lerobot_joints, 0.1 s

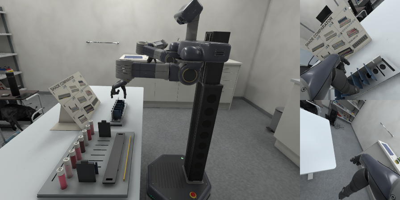R joints 40 102 85 87 -65 -93 -84, 222 -672 265, 0 0 -100, 77 -64 0, 96, tips 15 -12 123, 21 106 124, 4 106 125, -13 107 122, -28 104 102. L joints -5 90 -100 86 53 -83 96, 476 -101 131, 1 3 -100, -100 0 -1, 52, tips 15 -1 125, 15 -92 126, 6 -44 74, -10 -41 66, -21 -39 59. Torso joints 517. Base. Camera 288 955 550, -3 -92 -38, -100 2 4
{"right_j1.pos": 39.6, "right_j2.pos": 102.2, "right_j3.pos": 85.1, "right_j4.pos": 86.6, "right_j5.pos": -64.7, "right_j6.pos": -92.9, "right_j7.pos": -84.4, "right_grip.pos": 100, "right_thumb_x.pos": 15.0, "right_thumb_y.pos": -12.0, "right_thumb_z.pos": 123.1, "right_index_x.pos": 21.1, "right_index_y.pos": 105.6, "right_index_z.pos": 124.2, "right_middle_x.pos": 4.0, "right_middle_y.pos": 106.3, "right_middle_z.pos": 125.3, "right_ring_x.pos": -12.5, "right_ring_y.pos": 106.7, "right_ring_z.pos": 121.6, "right_little_x.pos": -28.1, "right_little_y.pos": 104.4, "right_little_z.pos": 102.2, "left_j1.pos": -4.8, "left_j2.pos": 90.5, "left_j3.pos": -100.4, "left_j4.pos": 85.8, "left_j5.pos": 53.4, "left_j6.pos": -83.4, "left_j7.pos": 95.9, "left_grip.pos": 54, "left_thumb_x.pos": 15.0, "left_thumb_y.pos": -0.9, "left_thumb_z.pos": 124.6, "left_index_x.pos": 14.9, "left_index_y.pos": -92.3, "left_index_z.pos": 125.6, "left_middle_x.pos": 6.4, "left_middle_y.pos": -43.6, "left_middle_z.pos": 73.8, "left_ring_x.pos": -10.3, "left_ring_y.pos": -40.7, "left_ring_z.pos": 66.3, "left_little_x.pos": -21.2, "left_little_y.pos": -39.4, "left_little_z.pos": 59.3, "t1.pos": 516.7, "forward.pos": 0.0, "left.pos": 0.0, "turn_left.pos": 0.0}

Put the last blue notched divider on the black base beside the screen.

{"right_j1.pos": 39.6, "right_j2.pos": 102.3, "right_j3.pos": 84.9, "right_j4.pos": 86.4, "right_j5.pos": -64.8, "right_j6.pos": -92.9, "right_j7.pos": -84.2, "right_grip.pos": 100, "right_thumb_x.pos": 14.9, "right_thumb_y.pos": -12.0, "right_thumb_z.pos": 123.1, "right_index_x.pos": 21.1, "right_index_y.pos": 105.6, "right_index_z.pos": 124.3, "right_middle_x.pos": 3.9, "right_middle_y.pos": 106.3, "right_middle_z.pos": 125.3, "right_ring_x.pos": -12.6, "right_ring_y.pos": 106.7, "right_ring_z.pos": 121.6, "right_little_x.pos": -28.2, "right_little_y.pos": 104.3, "right_little_z.pos": 102.2, "left_j1.pos": 3.8, "left_j2.pos": 92.9, "left_j3.pos": -100.6, "left_j4.pos": 93.4, "left_j5.pos": 54.8, "left_j6.pos": -83.9, "left_j7.pos": 93.7, "left_grip.pos": 54, "left_thumb_x.pos": 15.0, "left_thumb_y.pos": -0.3, "left_thumb_z.pos": 124.6, "left_index_x.pos": 14.9, "left_index_y.pos": -92.5, "left_index_z.pos": 125.6, "left_middle_x.pos": 6.4, "left_middle_y.pos": -43.5, "left_middle_z.pos": 73.2, "left_ring_x.pos": -10.4, "left_ring_y.pos": -40.7, "left_ring_z.pos": 65.9, "left_little_x.pos": -21.6, "left_little_y.pos": -39.3, "left_little_z.pos": 58.6, "t1.pos": 514.9, "forward.pos": -0.1, "left.pos": 0.1, "turn_left.pos": 0.0}
